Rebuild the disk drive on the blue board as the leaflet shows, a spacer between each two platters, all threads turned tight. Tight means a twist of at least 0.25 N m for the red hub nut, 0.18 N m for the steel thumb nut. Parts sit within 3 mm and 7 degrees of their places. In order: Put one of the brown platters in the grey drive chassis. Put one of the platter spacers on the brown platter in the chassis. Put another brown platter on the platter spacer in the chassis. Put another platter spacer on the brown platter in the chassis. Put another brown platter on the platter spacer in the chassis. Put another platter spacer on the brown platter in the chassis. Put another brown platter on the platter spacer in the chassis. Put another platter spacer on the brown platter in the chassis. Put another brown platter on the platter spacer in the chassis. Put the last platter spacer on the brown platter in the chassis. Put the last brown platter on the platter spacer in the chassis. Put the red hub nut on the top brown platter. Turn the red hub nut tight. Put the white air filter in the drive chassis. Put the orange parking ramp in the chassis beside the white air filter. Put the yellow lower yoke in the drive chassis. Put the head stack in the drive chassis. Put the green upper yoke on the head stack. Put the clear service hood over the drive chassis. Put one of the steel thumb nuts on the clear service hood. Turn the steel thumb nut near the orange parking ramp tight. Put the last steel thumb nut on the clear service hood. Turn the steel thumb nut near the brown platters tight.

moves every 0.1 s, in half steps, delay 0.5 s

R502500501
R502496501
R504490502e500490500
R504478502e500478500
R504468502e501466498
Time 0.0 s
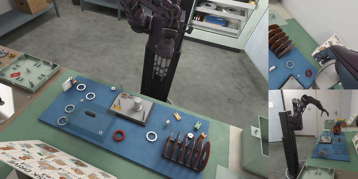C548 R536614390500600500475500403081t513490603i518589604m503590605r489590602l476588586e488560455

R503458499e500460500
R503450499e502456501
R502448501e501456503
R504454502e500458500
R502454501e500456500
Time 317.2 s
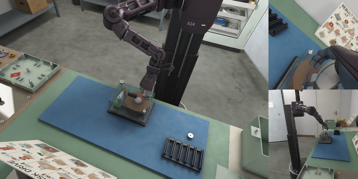C548 R527662390501600500459501409039t512514604i520565605m505566605r492534555l482533550e479590442

R603518427500462500500e582508444
R597520431500464500500e582510453
R590522437498466499500e583512460
R573528448498474499500e573516473
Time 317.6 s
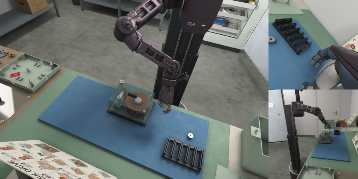C548 R545666377501600501482501402039t512514604i520565605m505566605r492534555l482533550e493594426

R556532462498480499500e561522483
R530540479498488499500e540528495
R510544494e523530502
R500530500
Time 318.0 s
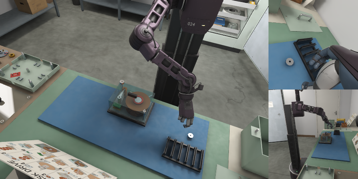C548 R569671360499600501512501401039t512514604i520565605m505566605r492534555l482533550e511595413

R499510502
hold
hold
hold
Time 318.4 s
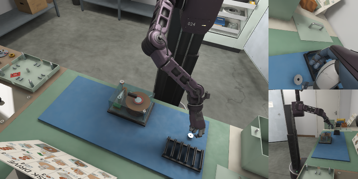C548 R579678353500600501524501403039t512514604i520565605m505566605r492534555l482533550e524599409

R502500501
R502510501
R501526503
R501536503
R501536503
R502532501
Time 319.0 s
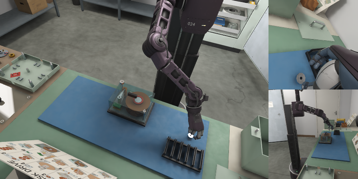C548 R578681353500600500524500403039t512514604i520565605m505566605r492534555l482533550e525602409

R502530501
R502522501
R501510503
hold
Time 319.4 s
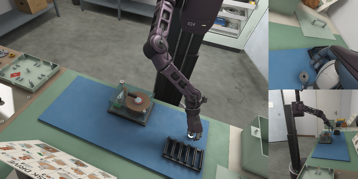C548 R578686353500600500524500403039t512514604i520565605m505566605r492534555l482533550e527605410

hold
hold
hold
R502500501t500505500i500495500m500495500
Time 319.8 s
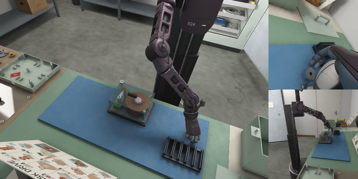C548 R578691353500600500524500403039t512514604i520565605m505566605r492534555l482533550e529610412

hold
Ri500495500m500495500
Rt500503500i500495500m500495500
Rt500503500i500495500m500495500
Rt500503500i500495500m500495500
Rt500503500i500495500m500495500
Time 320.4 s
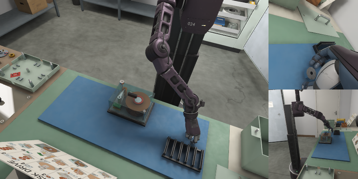C548 R578692353500600500524500403037t512515604i520564605m505565605r492534555l482533550e529610412

Rt500504500i500495500m500495500
Rt500499500m500499500
Rt500504499i500498499m500498499
Rt501509498i499497499m500496498r500500498l500500498
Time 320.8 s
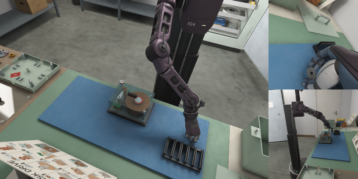C548 R578692353500600500524500403026t513520604i520557605m505558605r492534555l482533550e530610412

Rt501513497i499496499m500495498
Ri499496498r500500497
Rt501512497i499494498m500493498l500500498
Rr500500498
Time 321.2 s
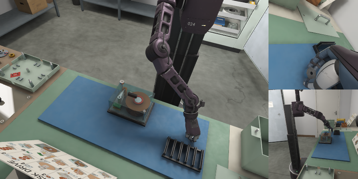C548 R578692353500600500524500403021t513520605i520553606m505554606r492534555l482533550e530610412

Rr500500498l501500498
Rr500500498l501501498
R501494503
R496470505502498501500r500500498l500500498
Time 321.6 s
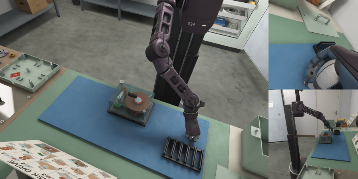C548 R578692353500600500524500403019t513522604i520553605m505554605r492534553l482533548e530610412

R484444506505494504500e469446485
R451432514515480511500
R418436528525468517500r500501498l500501499
R397438535527460513500
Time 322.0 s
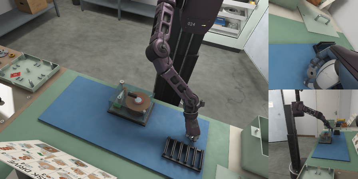C548 R578692353500600500524500403019t513522604i520553605m506553606r492534551l483534545e530610412

R392440537523458507500e413436525
R391442539518456500500
R391444539511456492500r499501499
R391442539501458485500
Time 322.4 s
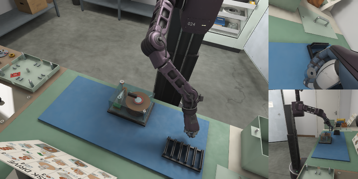C548 R571682355494600507533508406019t513522604i520553605m506553606r492534549l482533544e524601409

R392444541491462482500
R392448541482466482500
R405460537477472483500
R437490525484482488500
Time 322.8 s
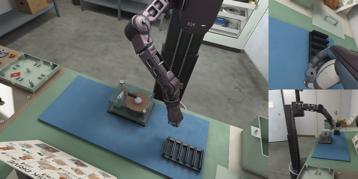C548 R548670363487598518558522422019t513522604i520553605m506553606r492535547l482535543e506586414

R466518515490490493500
R489520504
hold
R502500501
